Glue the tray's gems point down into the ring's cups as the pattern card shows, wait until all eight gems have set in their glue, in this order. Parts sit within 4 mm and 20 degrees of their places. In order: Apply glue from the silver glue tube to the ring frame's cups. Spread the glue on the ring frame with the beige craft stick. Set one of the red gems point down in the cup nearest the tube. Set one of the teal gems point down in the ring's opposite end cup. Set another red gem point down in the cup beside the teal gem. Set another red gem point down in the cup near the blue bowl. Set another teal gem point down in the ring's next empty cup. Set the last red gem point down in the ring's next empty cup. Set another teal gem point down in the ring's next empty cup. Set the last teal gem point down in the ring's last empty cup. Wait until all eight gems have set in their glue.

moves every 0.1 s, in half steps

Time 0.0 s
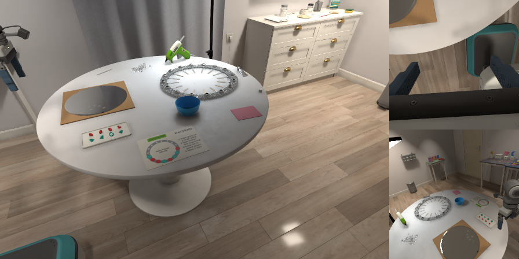C538 R346576419500600500538500407110e319482337

hold
R500504500
R500514500e500516500
R500530500e500532500
R500544500e500544500
R500554500e500546503
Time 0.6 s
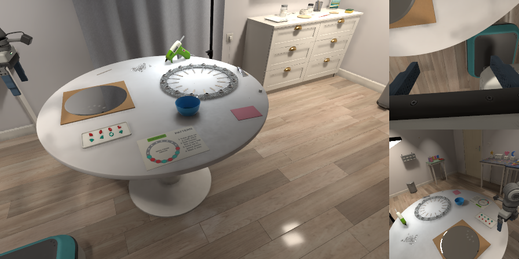C538 R346580419500600500538500407110e319487337

R500556500e500546503
R500550500e500546500
R500544500e500546500
R500542500e498546499
R500544500e500546500
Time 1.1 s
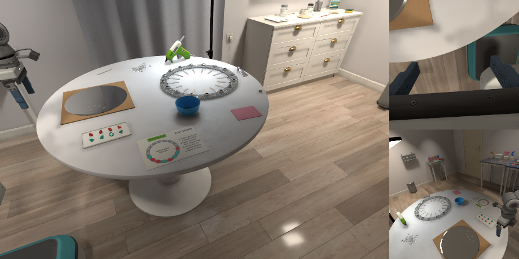C538 R346594419500600500538500407110e320499337

R500546500e500546500
R500544500e500546500
R500542500e498546499
R500534500e498544496
R500520500e498532496
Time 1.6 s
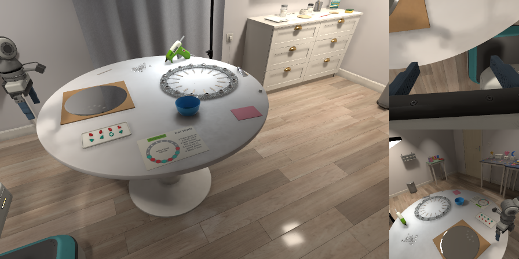C538 R346604419500600500538500407110e320511337

hold
hold
hold
hold
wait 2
B503500494
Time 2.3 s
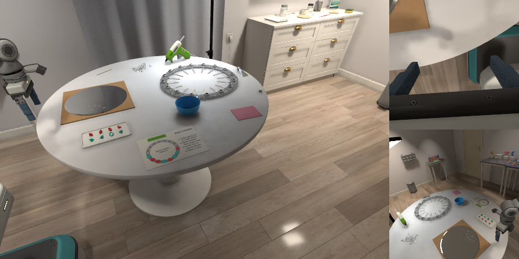C538 R346606419500600500538500407110e319512337

B507500484
B512500469
R503502500 B517499453
B522499438
R504500498 B526498425
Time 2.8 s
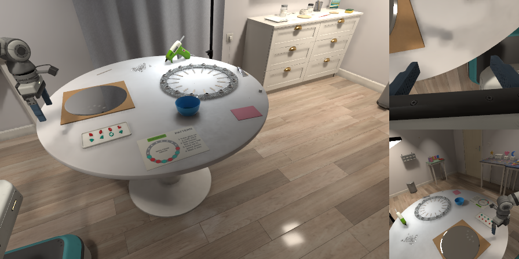C538 R357606418500600500532500405110e328512337

R501500498 B529498412
B532497400
B534496391
R500500500500502500500 B536494385
B537494382
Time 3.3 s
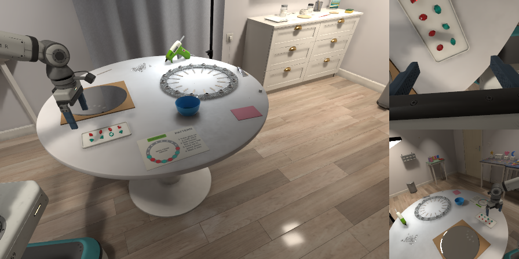C538 R400606404500600500507500400110e349512334

B536493382
R501500498 B536491388
B532493397
B530490411
B528488432
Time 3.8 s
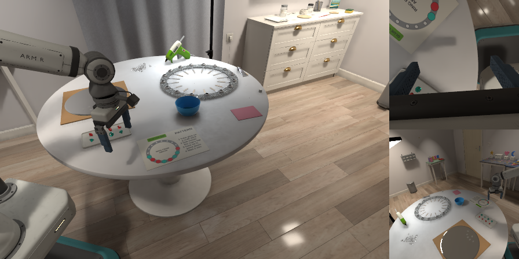C538 R442606374499600500474500404110e371512325

R498500503 B522489442
R496500505 B520486460
R498500499500498500500 B515485472
B509485484
R498500503
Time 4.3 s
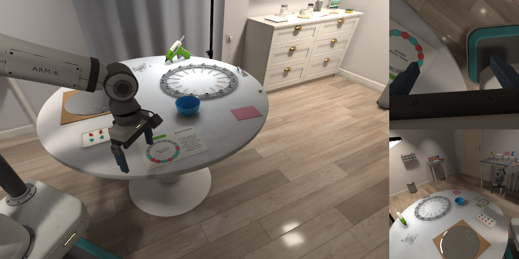C538 R458606357499600500460500408110e381512319

B502484499
B504484500
B506484501
B508484504
B510484508
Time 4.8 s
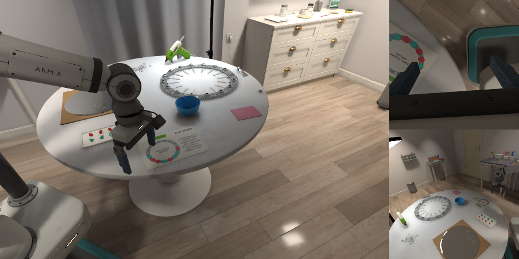C538 R461606356499600500460500409110e383512318

B513485512
B516485517
B518485522
R500500500 B520486527
B523486532
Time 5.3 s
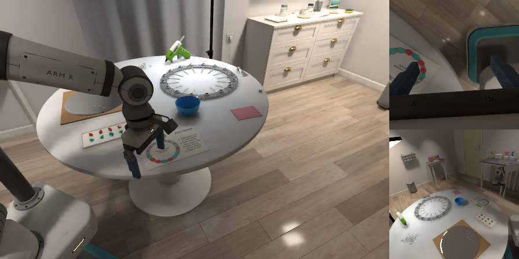C538 R468606352499600500459500409110e391512314

B525487538
B528488544
R499500502 B530489548
B533490550
B535491553
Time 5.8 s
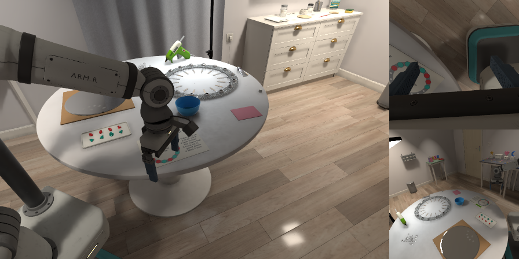C538 R480606349499600500462500408110e403512309

B538492555
R500500500 B540493557
B543494559
B545496561
B547497562
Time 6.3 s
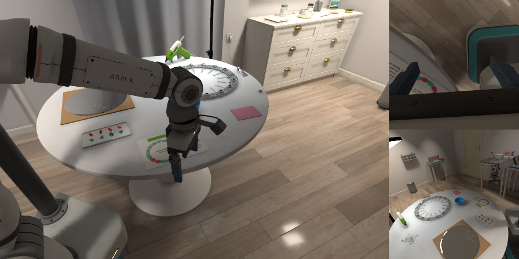C538 R495606349499600500467500406110e421512304

B548498564
B550500564
B553502565
B555503563
B557504561
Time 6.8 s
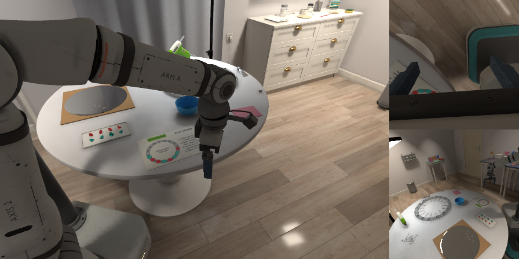C538 R511606352499600500476500403110e444512301

B558505558
B559506556
B560507553
R499500502 B561507550
B562508546
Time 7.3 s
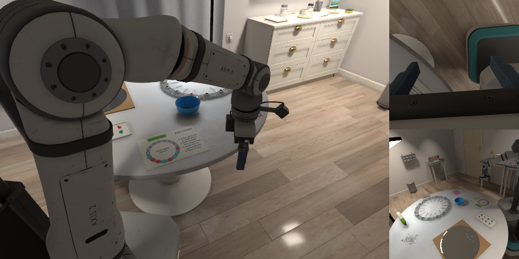C538 R533606360499600500490500400110e472512300

B562508543
B563509541
B565509537
B566509533
R501500498 B566508529
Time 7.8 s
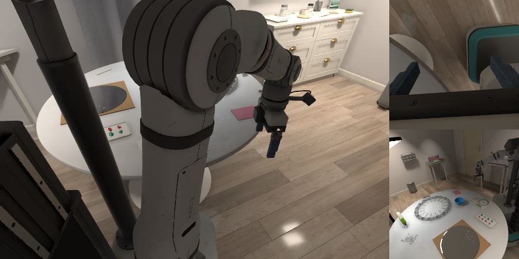C538 R555606371500600500504500400110e502512303

B565508526
B566508525
B567508525
B568507526
B567507527
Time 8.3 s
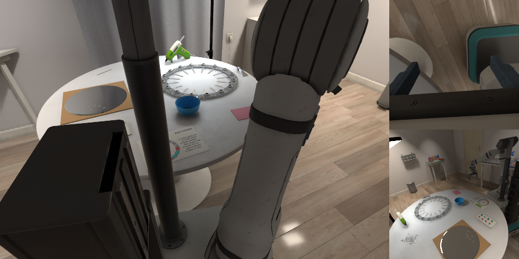C538 R578606383500600500516500401110e534512309

B567507528
B567508528
B568508527
B567507527
B566507527
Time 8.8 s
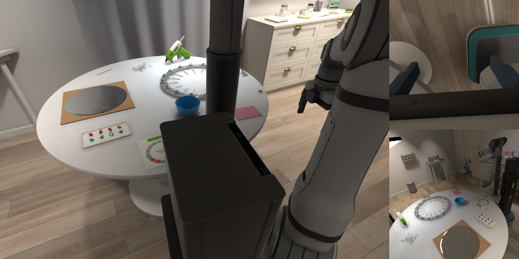C538 R599606396500600500526500403110e566512319

B565507528
B566508528
B566508528
B565508527
B564508527
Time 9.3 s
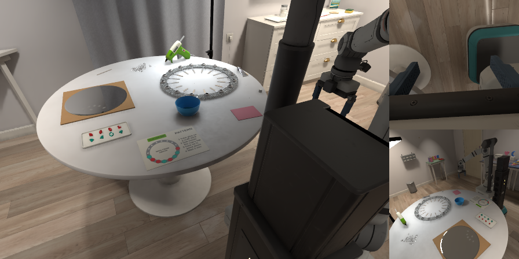C538 R620606412500600500537500407110e595512332

B564508527
B564508526
B563508525
B562508525
B560508525
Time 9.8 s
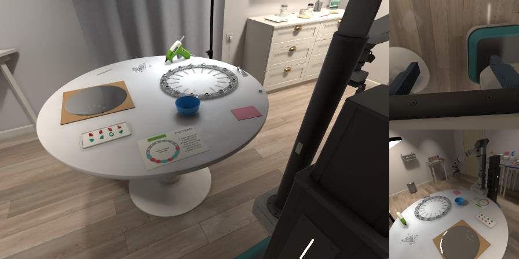C538 R639606432500600500548500412110e622512347

B559508524
B558508523
B558508522
B556508521
B555508520
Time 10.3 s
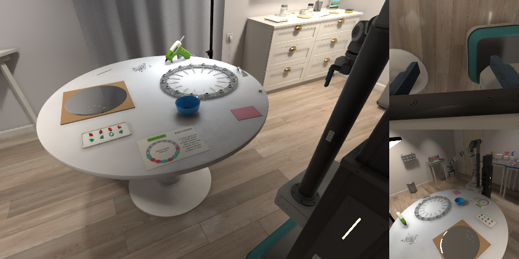C538 R652606450500600500557500418110e644512364

B553508519
B552508518
B550507517
R502500501 B549508516
R502500501 B547507515
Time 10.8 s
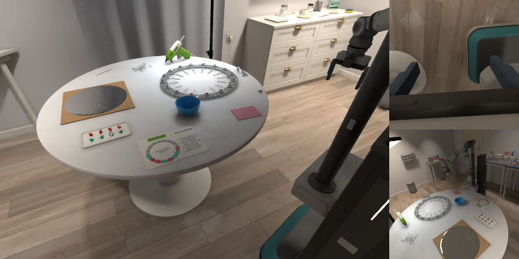C538 R663606467500600499564500423110e662512381

B545507514
B543507512
B541507511
B539507510
B537507508
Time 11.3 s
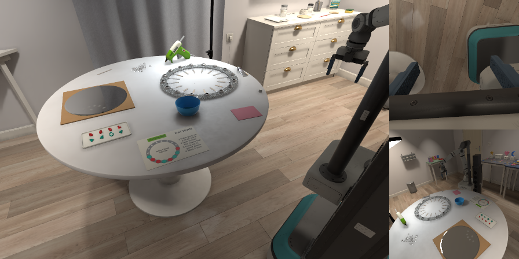C538 R670606482500600499570500428110e676512395

B535507506
B533507505
B530507503
B528507501
B526507499
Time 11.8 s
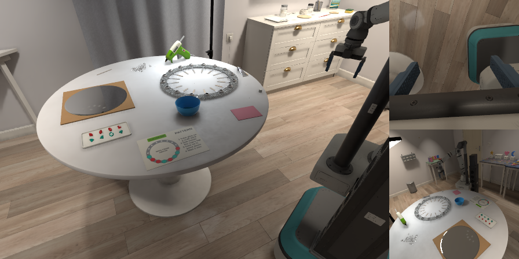C538 R674606492500600499573500432110e685512407

B524507499
B522506498
B520506498
B517507498
B514507499
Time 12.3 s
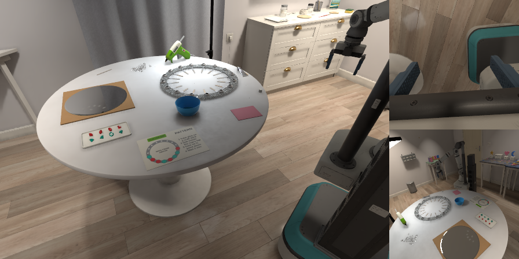C538 R679606500500600499575500434110e691512414

B512507500
B509507501
B507507501
hold
B504507504
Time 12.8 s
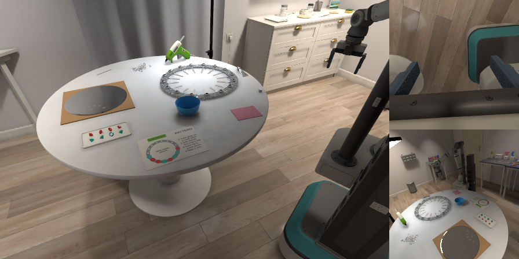C538 R681606502500600499575500434110e693512417

B505507509
B507507516
B510507524
R498500499 B513507532
B516507537
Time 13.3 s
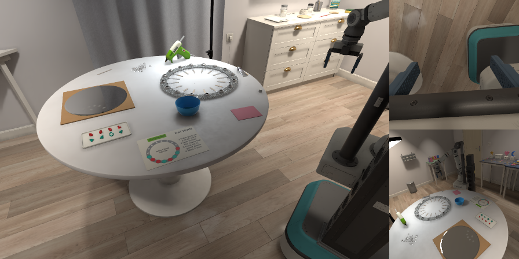C538 R676606504500600499578500438110e693512419

B518507541
B520507545
B521507549
B523507554
B525507559
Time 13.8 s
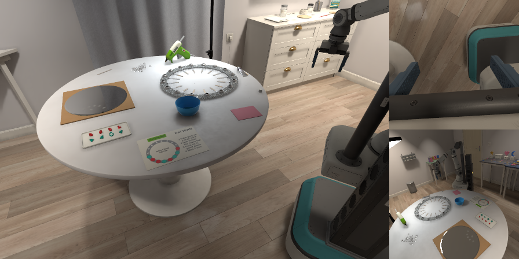C538 R662606507500600499587500451110e693512426

B527508565
R497500500 B529508570
B531508576
B533508580
B533508584
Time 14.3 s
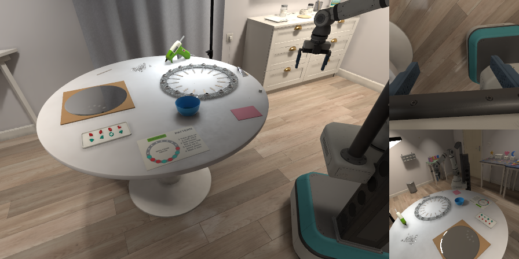C538 R642606509500600499596500473110e691512438

B534509589
B536511593
B536510595
B535509596
B537512599
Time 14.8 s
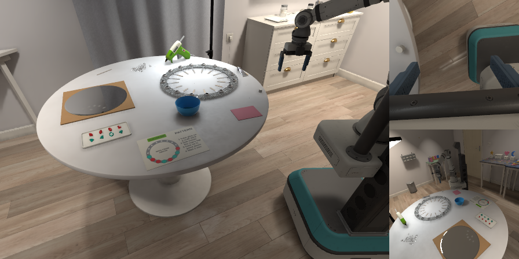C538 R620605505500600499600500500110e685512451

B537511599
B535510598
B537514595
B534510592
B533512592
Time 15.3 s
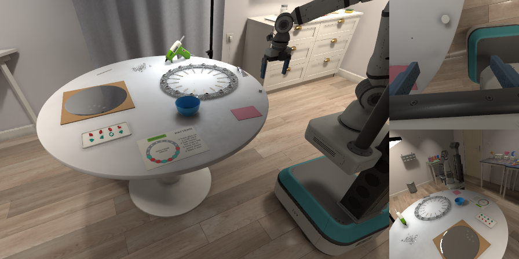C538 R593605490500600500593500536110e674512463

B534515589
B529510585
B531515583
B530515581
B527513580
